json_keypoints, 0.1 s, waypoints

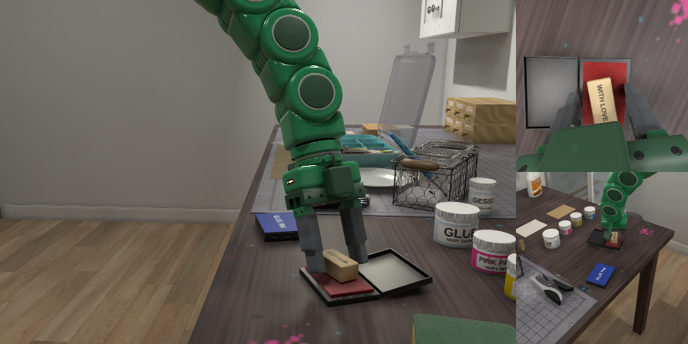R 770 -35 785, 20 -34 -92, -85 -53 1, 56. Camera 718 -626 1036, -8 97 -22, 100 9 0
{"arm": {"points": [746.4, 5.7, 895.8, 802.3, -14.9, 784.9, 737.6, -54.9, 785.8]}}

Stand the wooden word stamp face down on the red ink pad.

{"arm": {"points": [735.0, 14.7, 915.7, 791.2, -5.3, 804.9, 727.1, -46.2, 805.9]}}
